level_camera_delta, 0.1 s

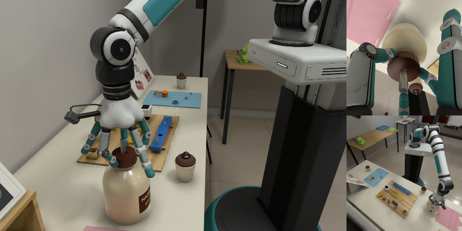R -113 347 511, 2 100 -1, 48 0 88, 52, tips 0 -34 146, 95 -31 143, 19 28 146, -21 27 146, -94 -30 144. Base. Camera 519, 1 43 90, 100 -1 0

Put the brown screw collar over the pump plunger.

R500502500500515500501t500499500i501500500m501500500r500501500l499500500 B500500500
